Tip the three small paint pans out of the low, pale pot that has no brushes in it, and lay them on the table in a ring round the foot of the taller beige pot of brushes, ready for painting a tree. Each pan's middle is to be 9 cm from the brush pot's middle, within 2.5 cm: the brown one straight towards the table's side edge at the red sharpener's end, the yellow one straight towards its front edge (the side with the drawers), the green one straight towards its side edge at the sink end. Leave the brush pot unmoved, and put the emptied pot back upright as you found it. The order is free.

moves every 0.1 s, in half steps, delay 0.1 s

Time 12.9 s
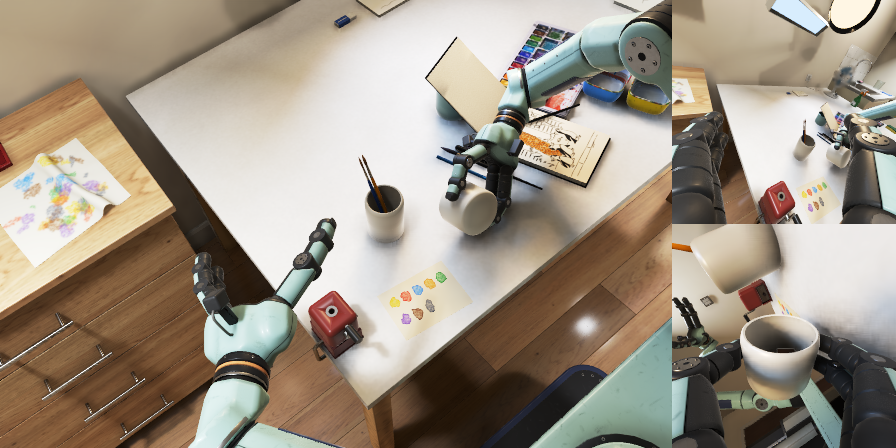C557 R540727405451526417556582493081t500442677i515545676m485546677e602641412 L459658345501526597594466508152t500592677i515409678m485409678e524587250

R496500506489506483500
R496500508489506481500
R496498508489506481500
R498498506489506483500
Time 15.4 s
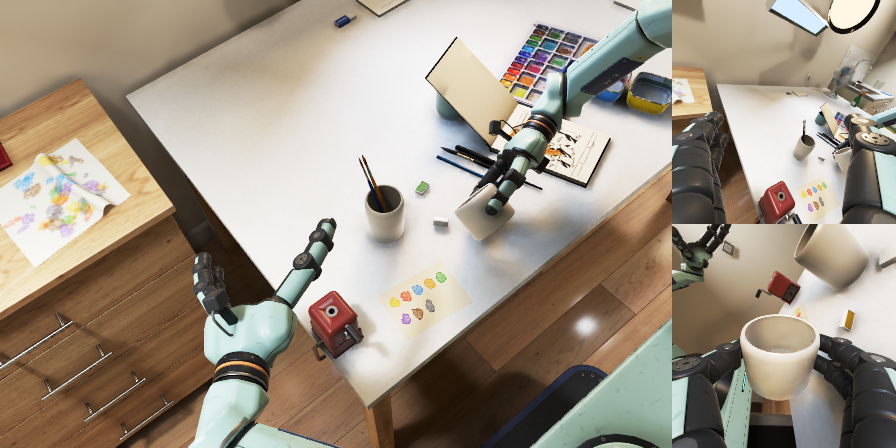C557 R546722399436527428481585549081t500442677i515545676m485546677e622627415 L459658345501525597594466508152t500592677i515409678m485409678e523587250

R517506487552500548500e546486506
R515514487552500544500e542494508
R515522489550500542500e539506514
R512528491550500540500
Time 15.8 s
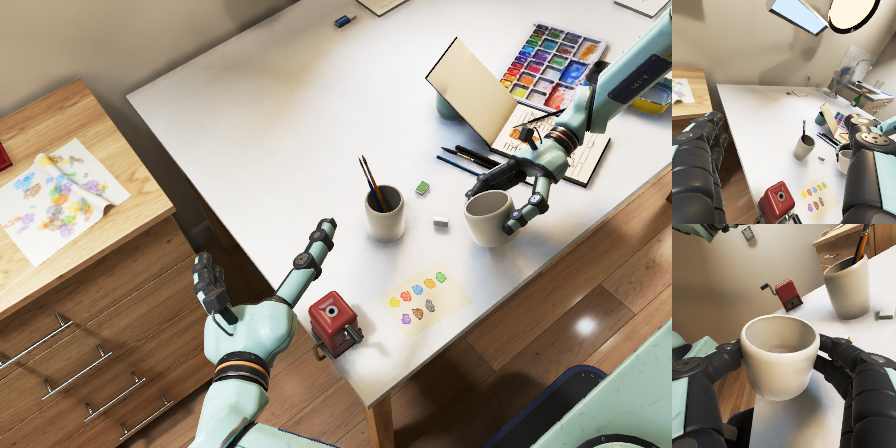C557 R550724396426527438455548575081t500442677i515545676m485546677e633625417 L459658345501526597594466508152t500592677i515409678m485409678e523587250

R510532490544500534500
R508534490537500526500
R504530494525502517500
R502524498514502509500
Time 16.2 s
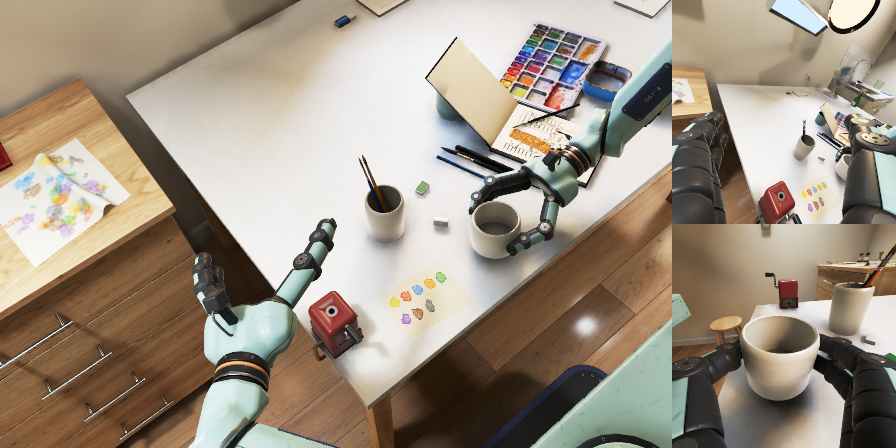C557 R552731394419526447448508585081t500442677i515545676m485546677e640630421 L459658345501526597594466508152t500592677i515409678m485409678e523587250

R502516498506500504500
R502510500
R500504500
R500500500500500498500
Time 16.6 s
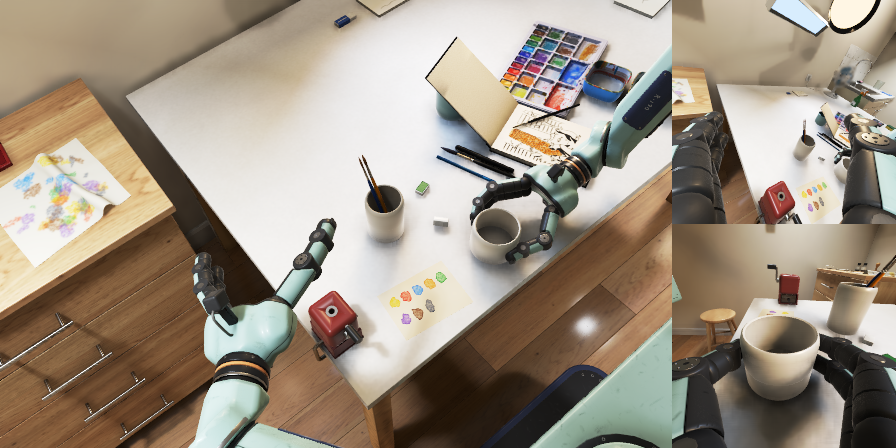C557 R552735394417525450448499585081t500442677i515545676m485546677e641634423 L459658345501526597594466508152t500592677i515409678m485409678e523587250

R500500500
hold
Rt500509499i500493499m500492499
Rt500504500i500497500m500496500
R502500498t500500501i500500501m500500501
Rt500500501i500501501m500501501
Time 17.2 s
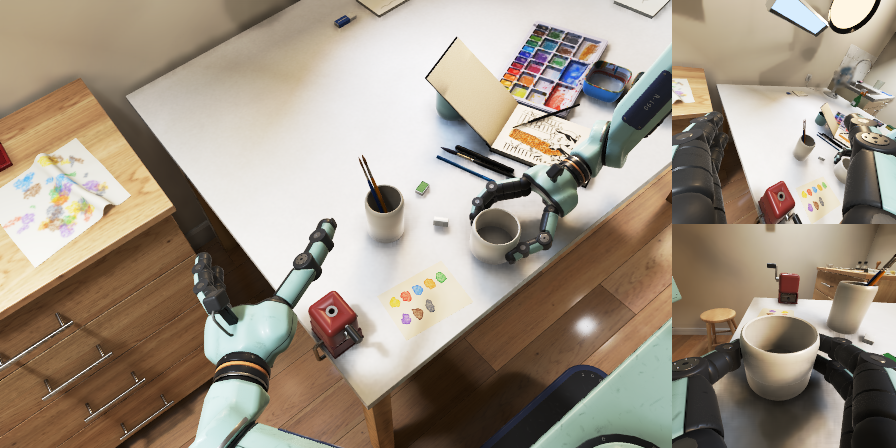C557 R552735394418526450448500585082t500442677i515545676m485546677e641634423 L459658345501526597594466508152t500592677i515409678m485409678e523587250

Rt500499500i500501501
Rm500500501
Rt500498500i500501501m500501501
R502494502t500495500i500506501m500506500
R504484504t500492500i500513501m500513500
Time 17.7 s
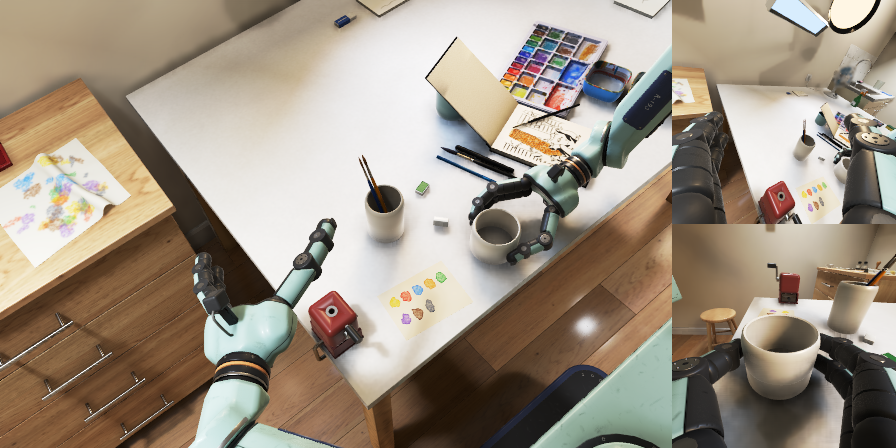C557 R552735394418526450448500585087t500439677i515548678m485549679e641634423 L459658345501526597594466508152t500592677i515409678m485409678e523587250

R510468510t500493500i500513500m500513500
R515452515502500498500t500496499
R513440527507500488500t500500499
R502434536513498479500t500502500
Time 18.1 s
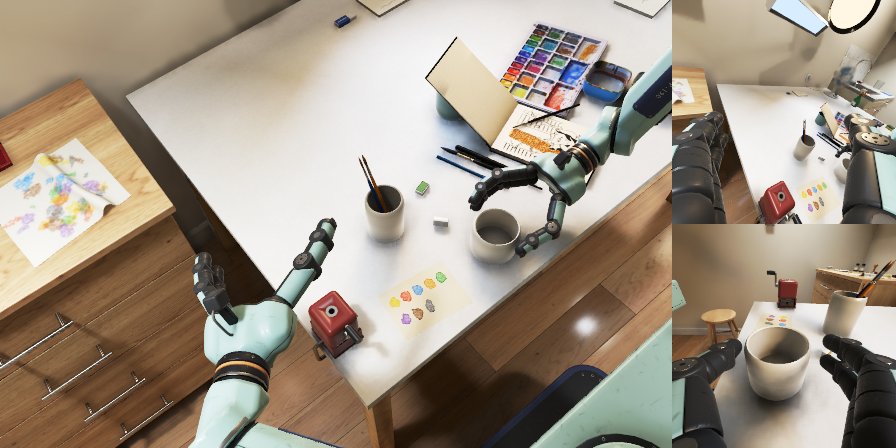C557 R555727397418528450448500585107t500432677i515561679m485562679e644628420 L459658345501526597594466508152t500592677i515409678m485409678e523587250

R488440543517498469500
R478454547522500463500t500503500
R474460551526500459500
R472464551526500459500
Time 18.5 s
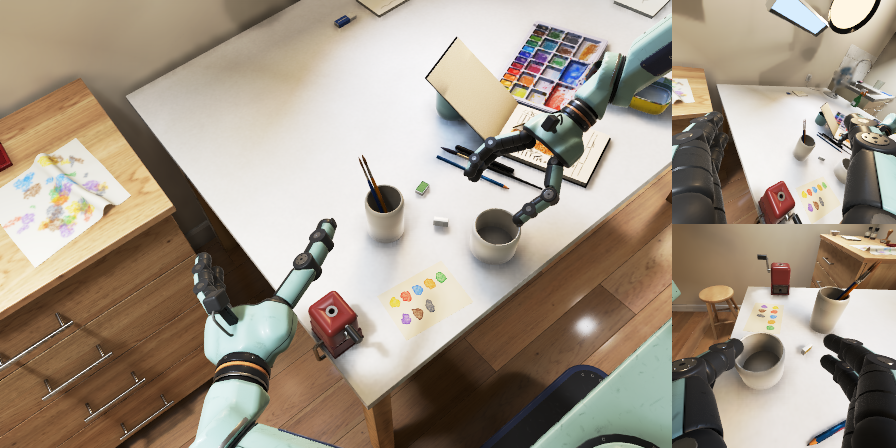C557 R552716406428553455448500585105t500435677i515562678m485563679e642608405 L459658345501526597594466508152t500592677i515409678m485409678e523587250

R470466549526500461500
R474476539521500469500
R481484527515500477500
R491492514509502486500
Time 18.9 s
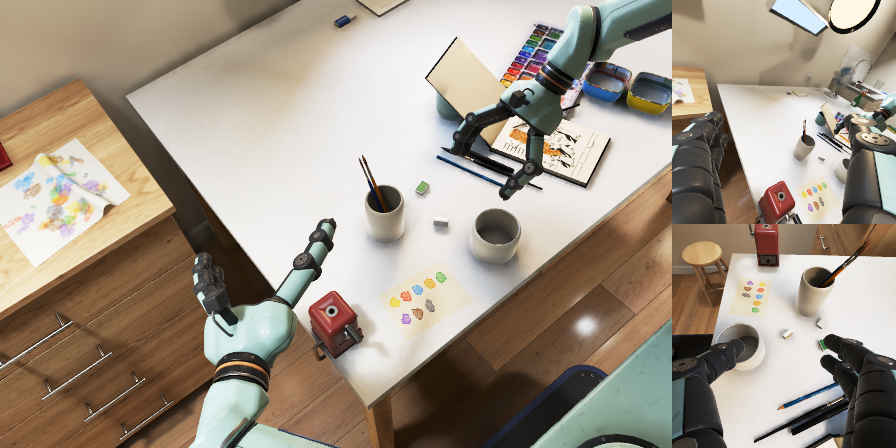C557 R547710416444576466447500585104t500436677i515562678m485563679e633599393 L459658345501526597594466508152t500592677i515409678m485409678e524587250

hold
R500500500
hold
Lt500499500i500501500m500501500
R498504498500502498500t500504500i500496500m500497500 Lt500495500i500505500m500505500
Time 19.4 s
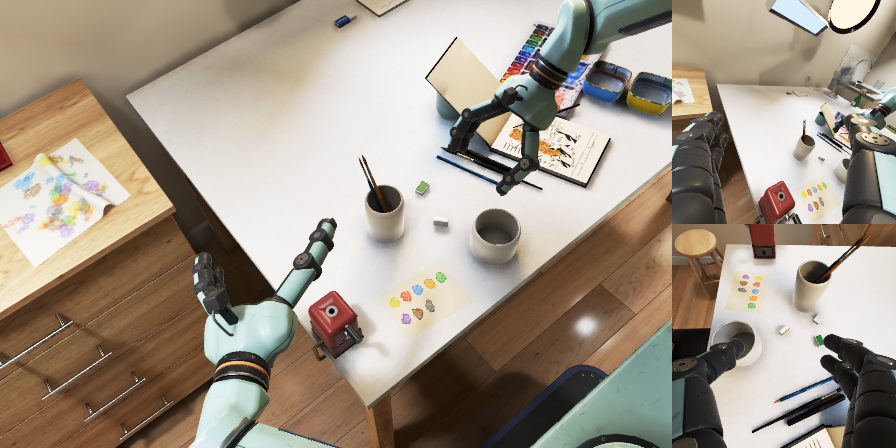C557 R547709417447579468448500586104t500436677i515562678m485563679e631598390 L459658345501526597594466508152t500592677i515409678m485409678e523587250

R494506496500504494500t500508500i500493500m500493500 Lt500492500i500508500m500508500
R486512493501510488500t500510500i500490500m500490500 Lt500490500i500510500m500510500
R480516491501516480500t500509500i500489500m500489500 Lt500490500i500510500m500510500
R477522487499522476500t500506500i500488496m500489498 Lt500491500i500510500m500510500
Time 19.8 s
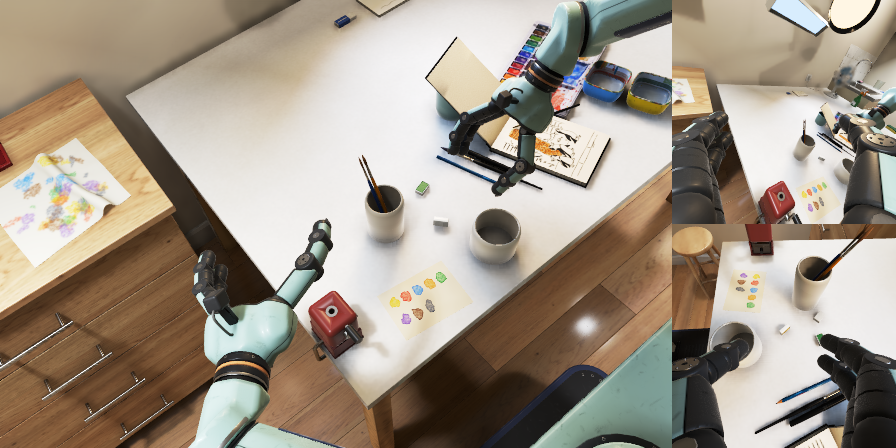C557 R545711416450581470451502587091t500443677i515556678m485557678e628598389 L459658345501526597594466508143t500584677i515418678m485418678e523587250

R473526485501524474500t500505500i500488491m500489493 Lt500493500i500510500m500510500
R473532485505526474500t500506498i500489486m500489488e430500449 Lt500494500i500510500m500510500
R473534483509530478500t500508493i500490486m500489485 Lt500494500i500511500m500511500
R475536479511532482500t500510488i500496493m500490489 Lt500494500i500511500m500511500
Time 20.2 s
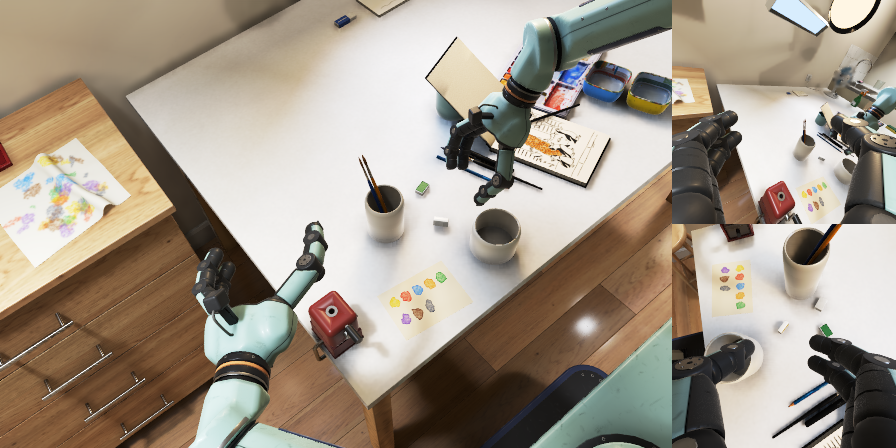C557 R540717414461590479469509595067t500451676i515539669m485541672e615598380 L459658345501526597594466508120t500573677i515431678m485431678e524587250

R477538479515534487500t500510485i500496496m500496494 Lt500493500i500511500m500511500
R477542479519534489500t500510489i500497498m500497498 Lt500492500i500511500m500511500
R479544477518534491500t500504501i500498498m500500499 Lt500492500i500511500m500511500
R481538479518532493500t500495506i500499499m500499499 Lt500491500i500511500m500511500
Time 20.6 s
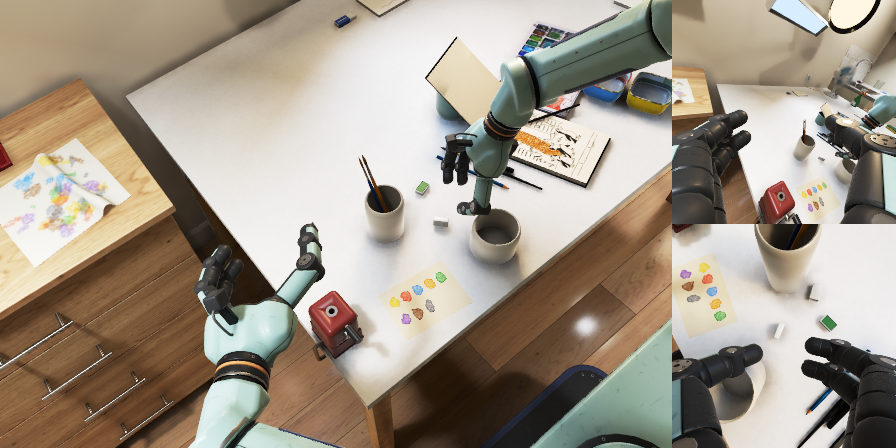C557 R535725410468595496494502600046t500464660i515533661m485533661e603598367 L459658345501526597594466508098t500565677i515444678m485444678e524587250

R483532483516526493500t500496501 Lt500491500i500512500m500512500
R487524487512518495500t500502494 Lt500491500i500512500m500512500
R492516492508512496500t500503496i500499500m500499500 Lt500491500i500512500m500512500
Rt500504497i500497499m500497499 Lt500491500i500506500m500506500
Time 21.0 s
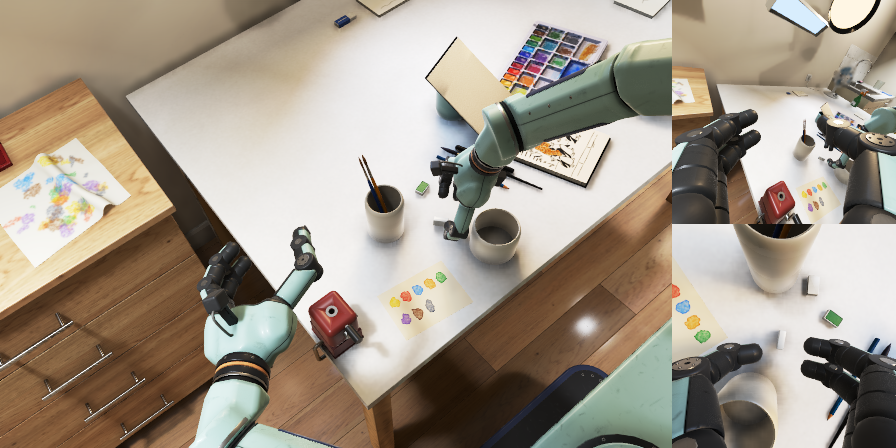C557 R531733407474596512513491599047t500463662i515532660m485532660e591602353 L459658345501526597594466508073t500554677i515458678m485458678e524587250

R500502498502502500500t500501498i500499500m500500501 Lt500490500i500505500m500505500
Rt500500499m500499500 Lt500489500i500504500m500504500
Rt500501500i500501501m500501501 Lt500489500
Rt500501500 Lt500497499i500503499m500503499
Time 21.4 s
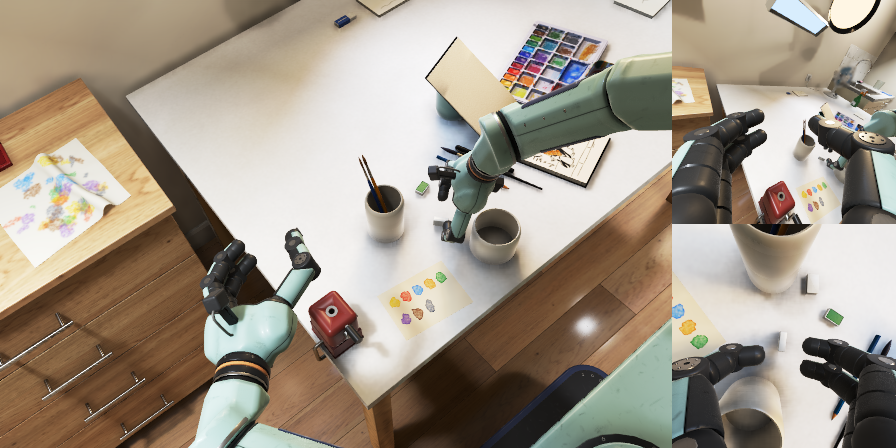C557 R531734406475596515516489598042t500466659i515530660m485531660e589602350 L459658345501526597594466508056t500544677i515465678m485465678e524587250

Ri500501500m500501500 Lt500490497i500509498m500509498
Lt500497500i500501500m500501500
Lt500495500i500503500m500503500
Lt500501501i500496501m500496501
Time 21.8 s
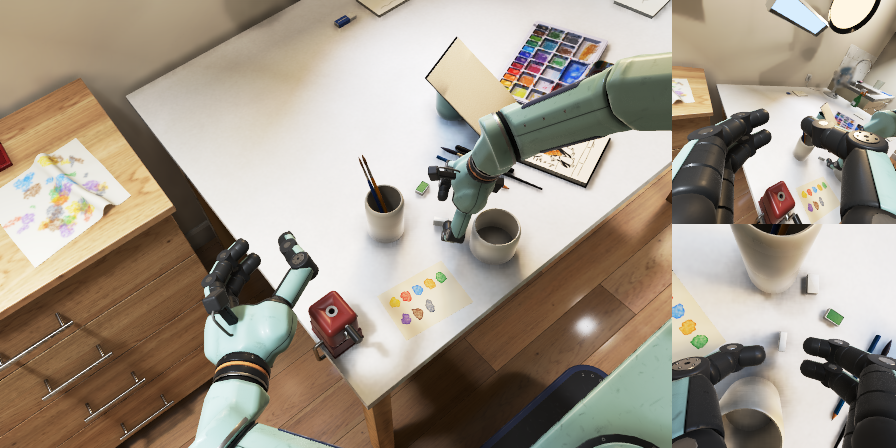C557 R531734406475596515516489598043t500467659i515531660m485531660e589602350 L459658345501526597594466508038t500532676i515472677m485472677e524587250

R496502500496502496500
R494506500493502488500
R488514499487504479500
R486522499483506473500
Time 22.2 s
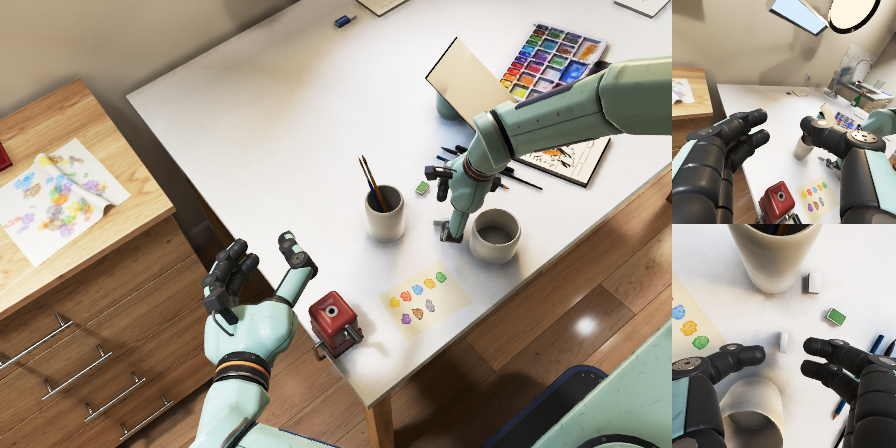C557 R530734406479597513516491598043t500467659i515532660m485532660e586605349 L459658345501526597594466508041t500533676i515469678m485469678e524587250

R486528499483506473500
R488530497485504477500
R494526496491504486500
R496520492
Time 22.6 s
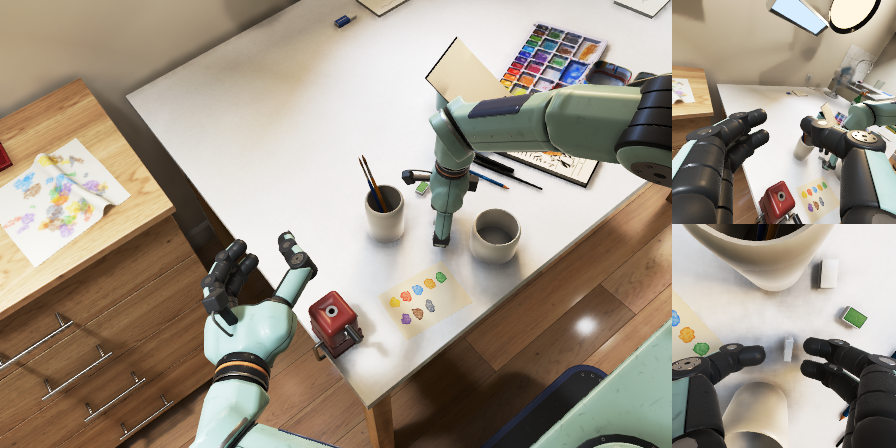C557 R528740405498600502519499598043t500467659i515532660m485532660e575617349 L459658345501526597594466508042t500533676i515469678m485469678e524587249

R497512488
R497504484
R497498480
R497496480
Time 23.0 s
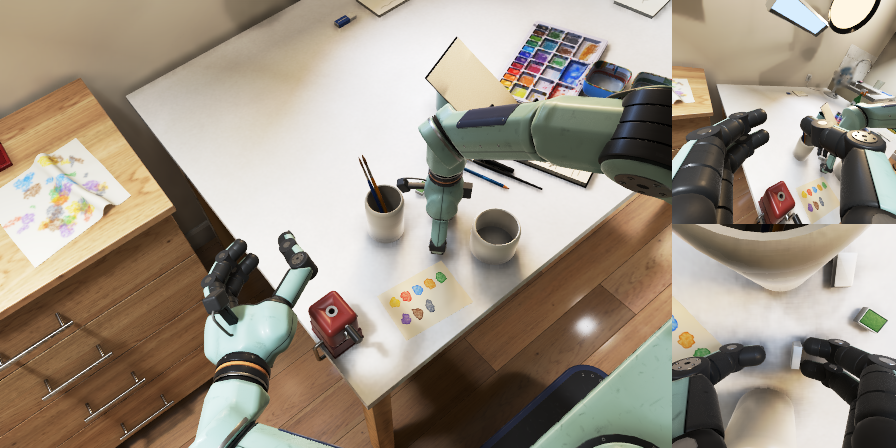C557 R527743403500600500520500598043t500467659i515532660m485532660e573620348 L459658345501526597594466508042t500533676i515469678m485469678e524587250

R499494484
R499492488
R500488498
R502486508
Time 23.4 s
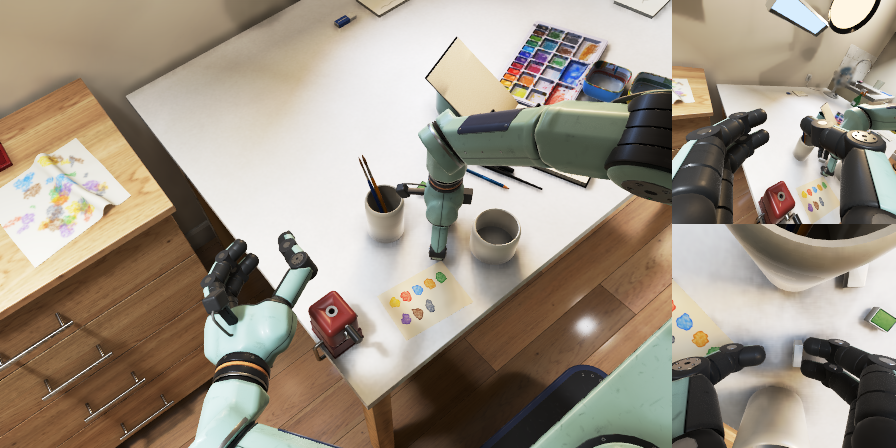C557 R527742399500600500520500598043t500467659i515532660m485532660e573618345 L459658345501526597594466508042t500533676i515469678m485469678e524587250

R503482516
R503480520e504496504
R503482516
R502490510
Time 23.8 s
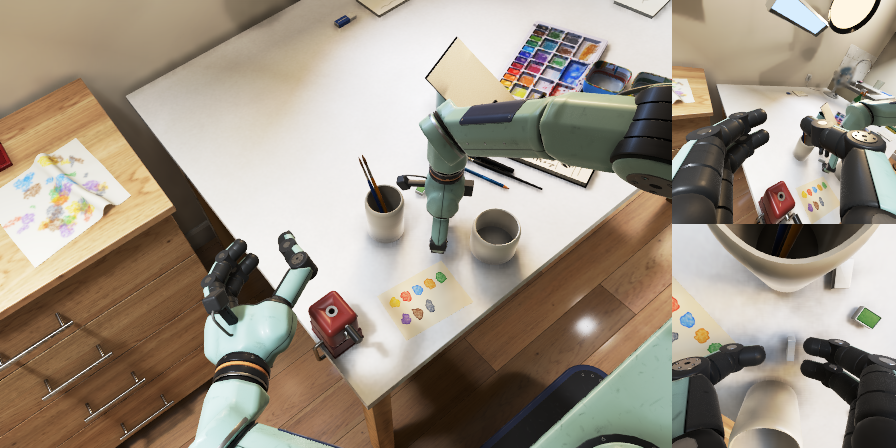C557 R527738402500600500520500598043t500467659i515532660m485532660e574617346 L459658345501526597594466508042t500533676i515469678m485469678e524587250

R502494506
R500498502
hold
hold
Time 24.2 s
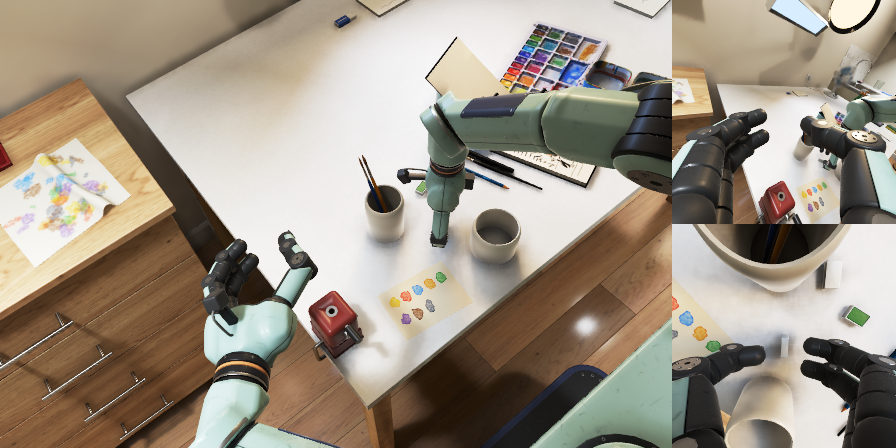C557 R527736403500600500520500598043t500467659i515532660m485532660e575617347 L459658345501526597594466508042t500533676i515469678m485469678e524587250

R500504498
R500510496500498500500
R498516494
R498520492
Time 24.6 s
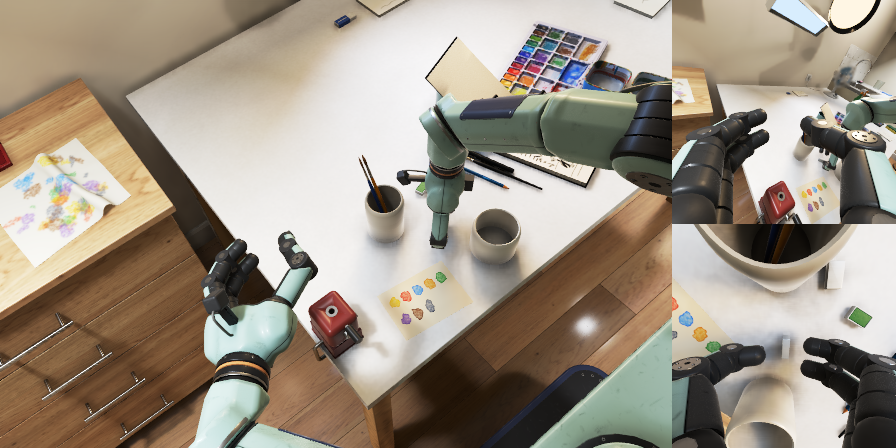C557 R527737403500600500520500598043t500467659i515532660m485532660e574617347 L459658345501526597594466508042t500533676i515469678m485469678e524587250

R496518490
R497514488
R497506484
R497500482
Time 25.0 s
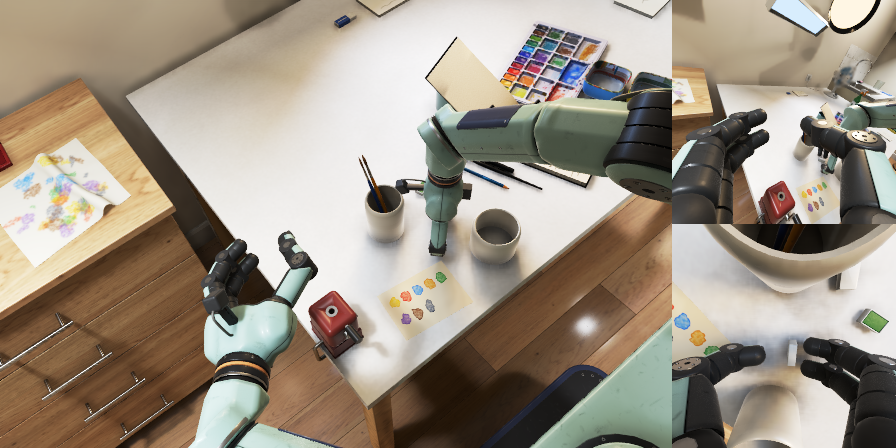C557 R527741401500600500519500598043t500467659i515532660m485532660e573619346 L459658345501526597594466508042t500533676i515469678m485469678e524587250

R497498482
R497498484
R497496484
R499496486
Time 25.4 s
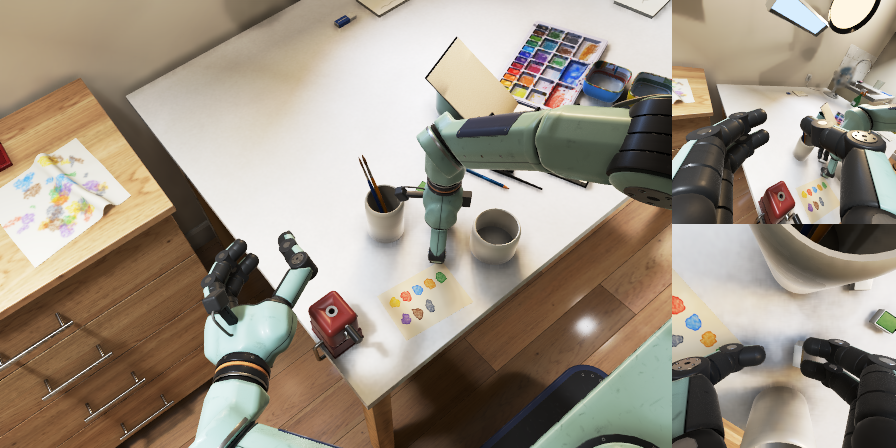C557 R526741397500600500519500598043t500467659i515532660m485532660e573618343 L459658345501526597594466508042t500533676i515469678m485469678e524587250

R498496492
R500496498
R502492506
R503486512
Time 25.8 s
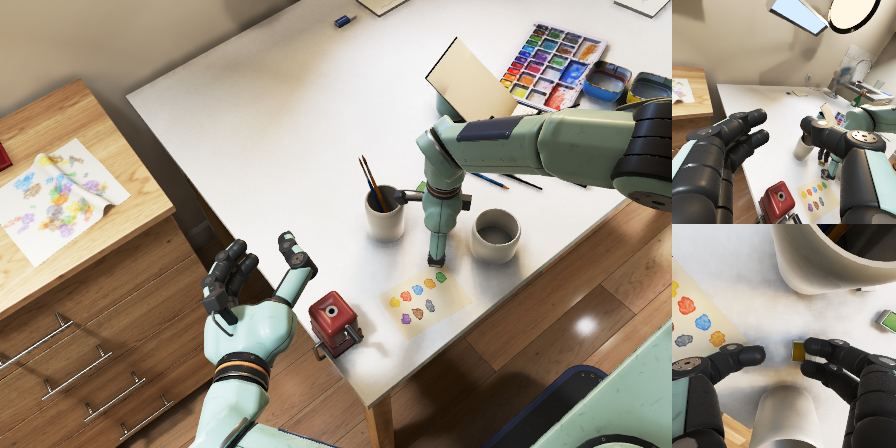C557 R526740395500600500519500598043t500467659i515532660m485532660e573618342 L459658345501526597594466508042t500533676i515469678m485469678e524587250

R503484518
R503484520
R503486516
R504492510
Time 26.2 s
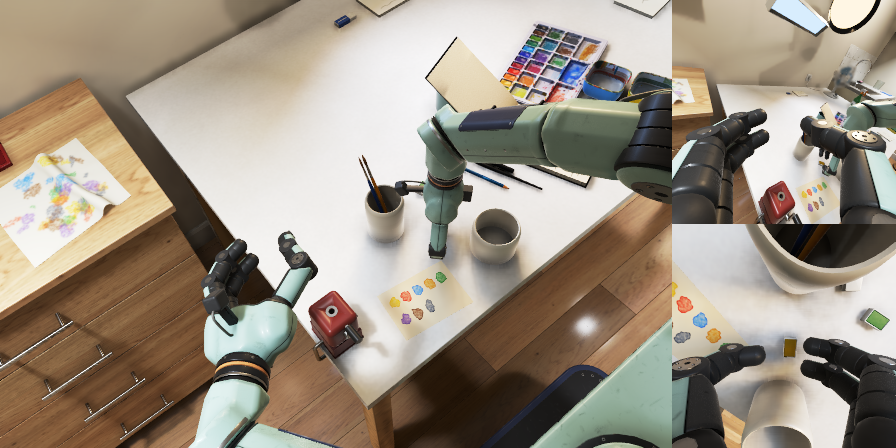C557 R526737398500600500519500598043t500467659i515532660m485532660e574616344 L459658345501526597594466508042t500533676i515469678m485469678e524587250

R502496504
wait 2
R500500500
R500502500t500503500i500498500m500498500
R500506500t500501500i500499500m500499500
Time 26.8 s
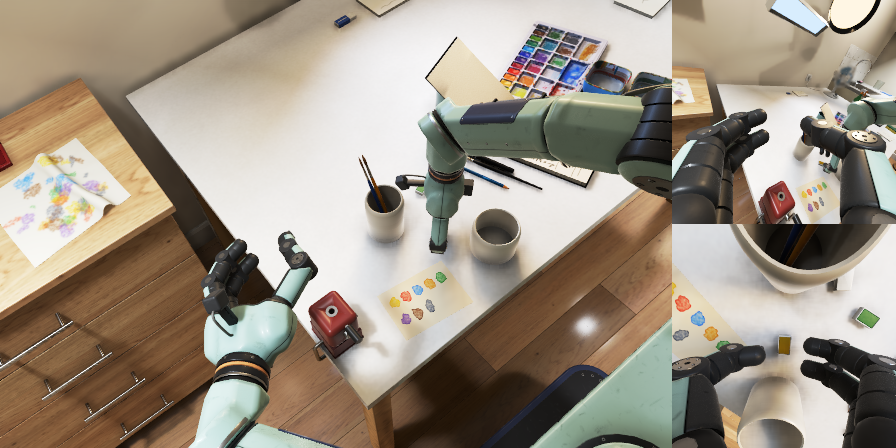C557 R527736400500600500519500598043t500467659i515532660m485532660e575616345 L459658345501526597594466508042t500533676i515469678m485469678e524587250

R502514502t500503499i500498499m500498499
R502522502t500501500i500499500m500499500
R502528502
R502530500t500502500i500498500m500498500
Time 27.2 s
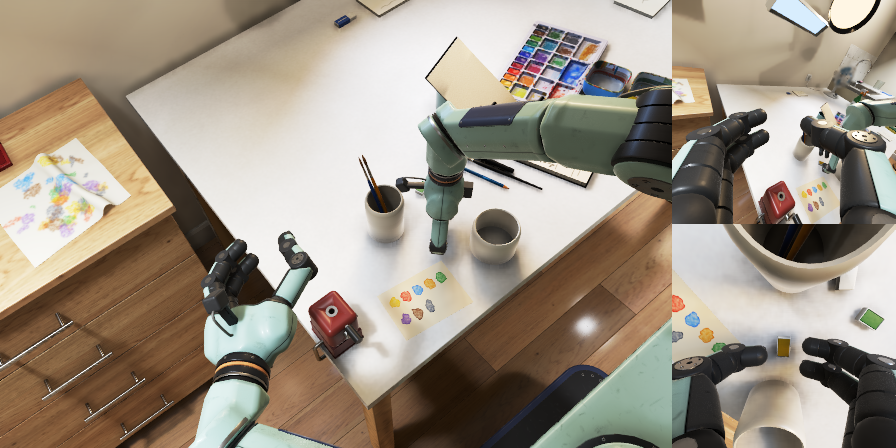C557 R527739400500600500519500598039t500469658i515530660m485530660e574617345 L459658345501526597594466508042t500533676i515469678m485469678e524587250

R502526502t500501500i500499500m500499500
R502518500
R502510500t500502499i500498499m500498499
R500506498t500499500i500500501m500500501
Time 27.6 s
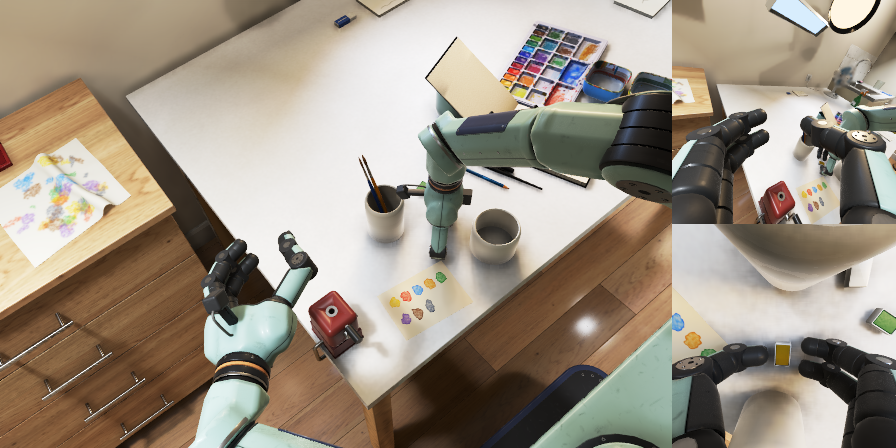C557 R527744400500600500519500598036t500470658i515529659m485529659e572620347 L459658345501526597594466508042t500533676i515469678m485469678e524587250

Rt500502500i500498500m500498500
Rt500504499i500497500m500497500
Rt500505498i500496499m500496499
Rt500504499
R500500498t500501500i500498500m500498500
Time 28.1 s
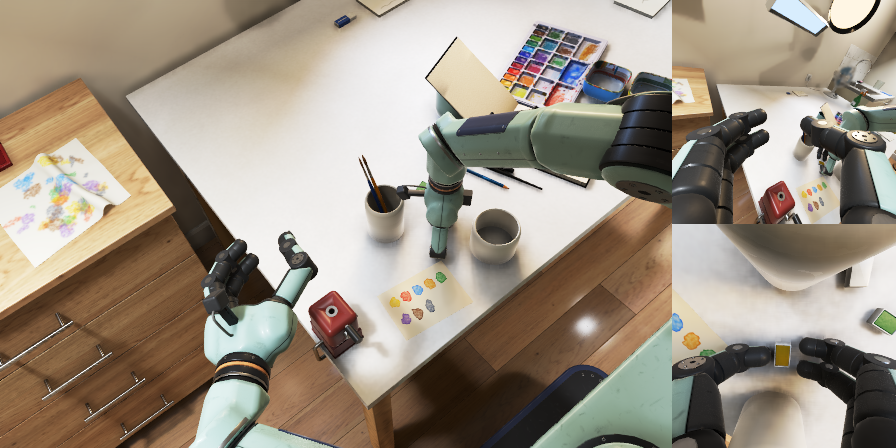C557 R527744400500600500519500598030t500474657i515526659m485526659e572620347 L459658345501526597594466508042t500533676i515469678m485469678e523587250

R500498498t500500501i500499501m500499501
R500498500
Rm500499501
Rt500501500i500499500
hold
Rm500499500
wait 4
Rt500500501i500499501
hold
hold
R500498500t500501500m500499500
Ri500499500
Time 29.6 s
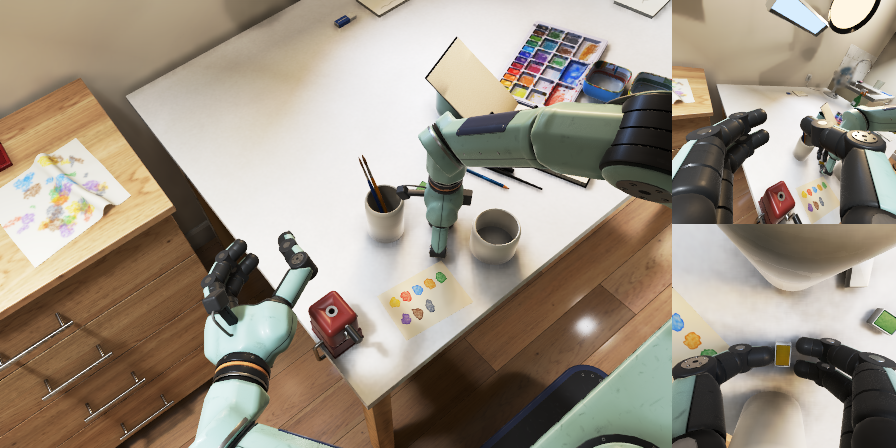C557 R527744400500600500519500598024t500476658i515523660m485523659e572620347 L459658345501526597594466508042t500533676i515469678m485469678e524587250

Rt500502499m500498500
Ri500499499
Rt500502501i500498500m500498501
Rt500503501i500496500m500496501
Rt500503501i500496501m500496501
Rt500504500i500496500m500495500
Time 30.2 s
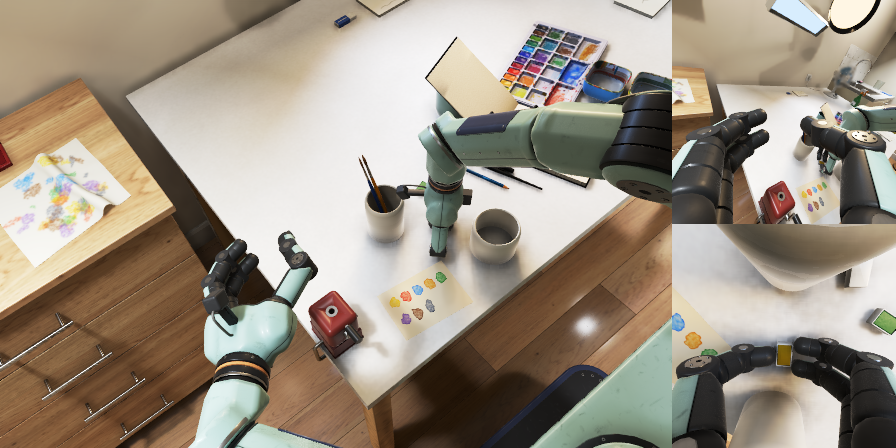C557 R527744400500600500519500598018t500480658i515520660m485519660e572620347 L459658345501526597594466508042t500533676i515469678m485469678e524587250

Rt500499500i500501500m500499500
Rt500501499i500499499m500499499
hold
Rt500502499i500498499m500498499
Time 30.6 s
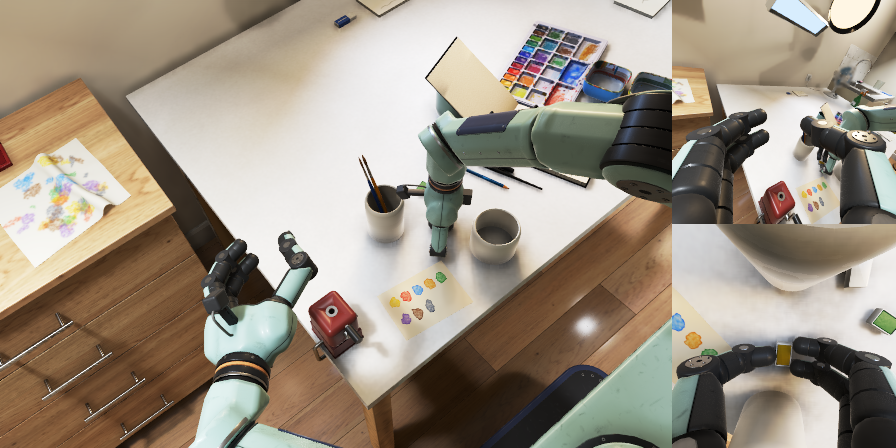C557 R527744400500600500519500598017t500480658i515519660m485518660e572620347 L459658345501526597594466508042t500533676i515469678m485469678e524587250

Rt500502499
R502494500
R502488500500500502500
R500476498504500508500
R498466496507504514500
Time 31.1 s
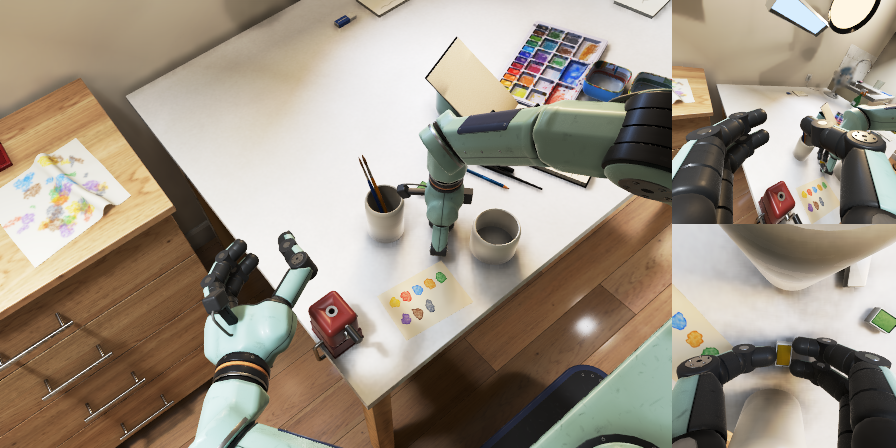C557 R527743400499600500519500598016t500480658i515519660m485518660e573619347 L459658345501526597594466508042t500533676i515469678m485469678e524587250

R494462490509516520500e529458469
R489466483507526524500e530462463
R481478475503540522500e518476461
R475490469497550520500e504492456
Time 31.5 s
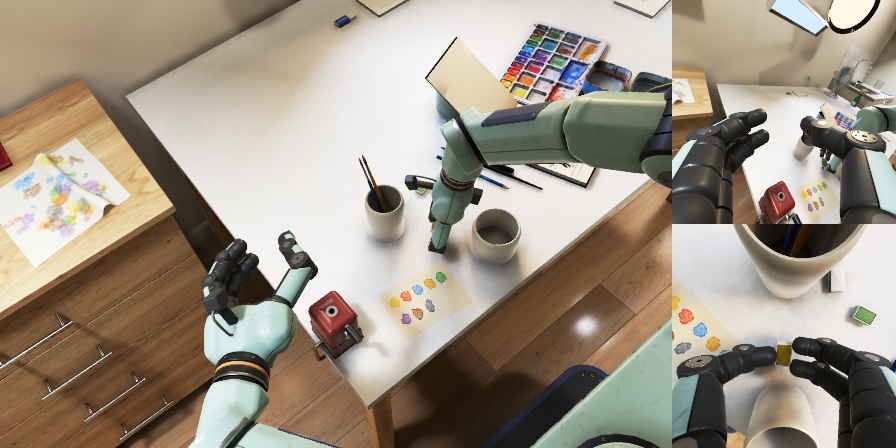C557 R525735398486599506530498595016t500480658i515519660m485518660e579610341 L459658345501526597594466508042t500533676i515469678m485469678e523587250

R470496467493556516500
R468502466489556514500
R469510471488548503500
R471516479486538491500
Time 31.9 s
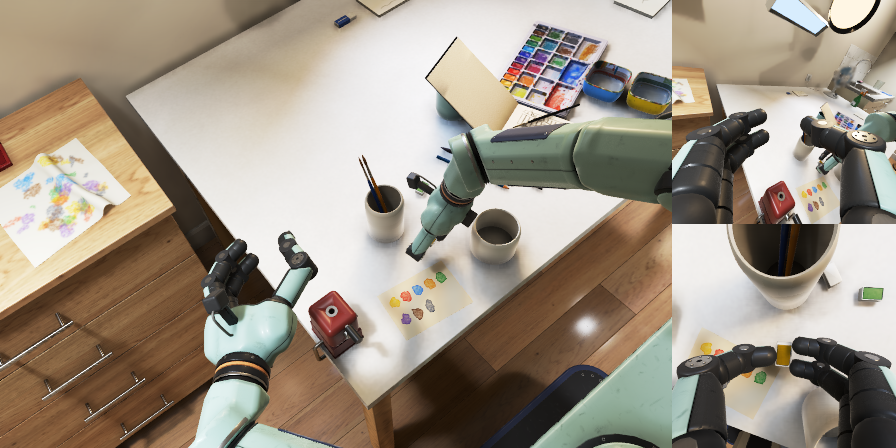C557 R519734391477597510564508576016t500480658i515519660m485518660e578611331 L459658345501526597594466508042t500533676i515469678m485469678e523587250

R470524489487524481500
R476530497487514473500
R486532503489506473500
R492528504491502482500
